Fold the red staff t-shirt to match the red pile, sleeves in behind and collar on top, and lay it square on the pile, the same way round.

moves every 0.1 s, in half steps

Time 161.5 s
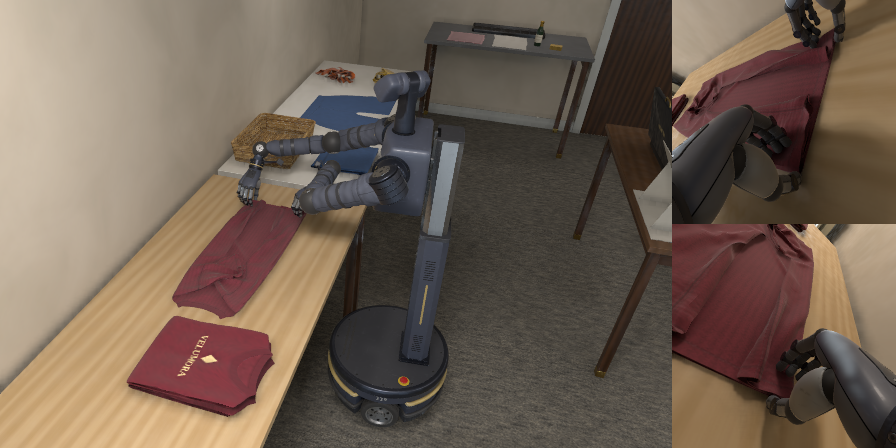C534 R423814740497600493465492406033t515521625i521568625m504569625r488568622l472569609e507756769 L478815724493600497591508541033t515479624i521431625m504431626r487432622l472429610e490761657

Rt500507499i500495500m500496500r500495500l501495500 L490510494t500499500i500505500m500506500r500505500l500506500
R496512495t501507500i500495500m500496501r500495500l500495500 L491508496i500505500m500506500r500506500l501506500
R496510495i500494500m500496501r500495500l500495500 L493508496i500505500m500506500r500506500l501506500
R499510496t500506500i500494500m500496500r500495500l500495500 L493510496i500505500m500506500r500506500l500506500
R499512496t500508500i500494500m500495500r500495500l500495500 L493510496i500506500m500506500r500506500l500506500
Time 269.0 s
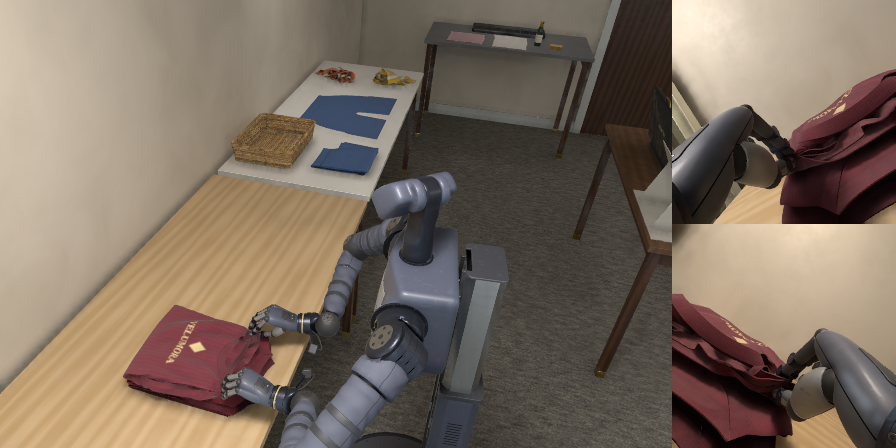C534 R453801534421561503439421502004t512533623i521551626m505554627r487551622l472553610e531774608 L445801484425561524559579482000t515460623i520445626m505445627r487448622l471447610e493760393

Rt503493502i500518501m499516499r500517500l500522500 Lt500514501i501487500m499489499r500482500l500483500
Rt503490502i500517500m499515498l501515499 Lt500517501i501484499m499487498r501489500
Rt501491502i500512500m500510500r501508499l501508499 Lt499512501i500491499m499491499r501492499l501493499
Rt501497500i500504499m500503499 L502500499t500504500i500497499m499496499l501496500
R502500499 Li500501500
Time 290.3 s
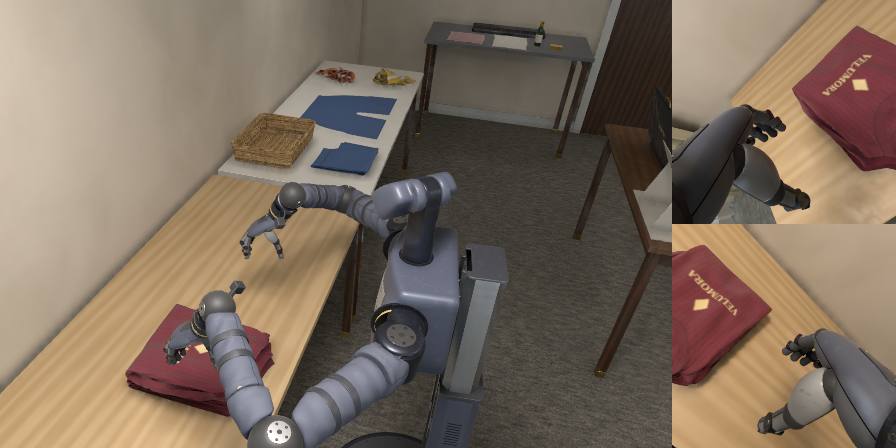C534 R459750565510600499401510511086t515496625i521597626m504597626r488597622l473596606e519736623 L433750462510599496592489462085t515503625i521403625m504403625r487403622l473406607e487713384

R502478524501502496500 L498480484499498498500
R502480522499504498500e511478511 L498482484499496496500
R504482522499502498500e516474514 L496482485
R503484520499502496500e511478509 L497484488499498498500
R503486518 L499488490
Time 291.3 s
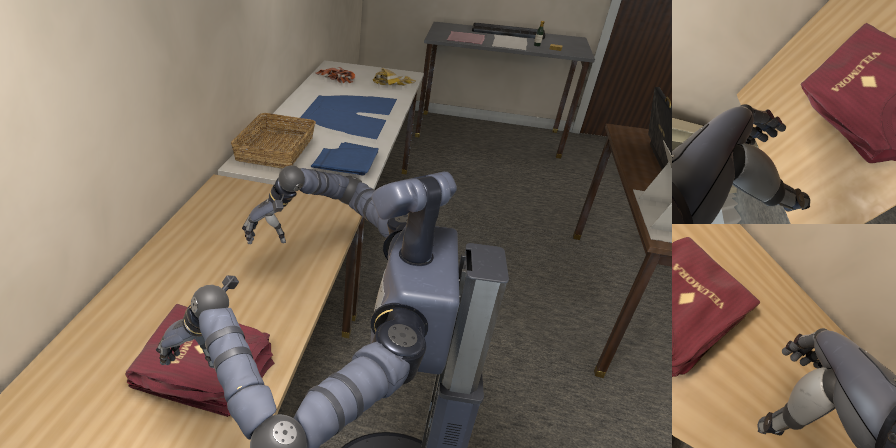C534 R460743573514599499402514514086t515496625i521597626m504597626r488597622l473596606e522730626 L432743457513599495592487464085t515503625i521403625m504403625r487403622l473406607e488711382

hold
hold
hold
hold
hold
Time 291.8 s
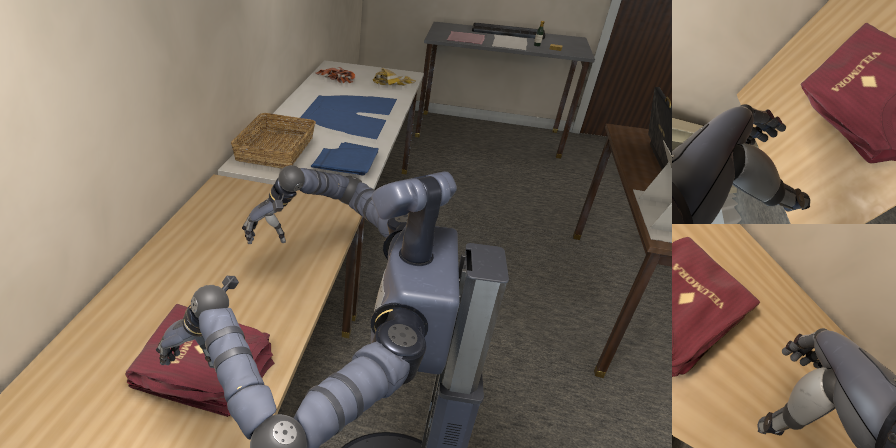C534 R460743573514599499402514514086t515496625i521597626m504597626r488597622l473596606e522730626 L432743457513599495592487464085t515503625i521403625m504403625r487403622l473406607e488711382

done
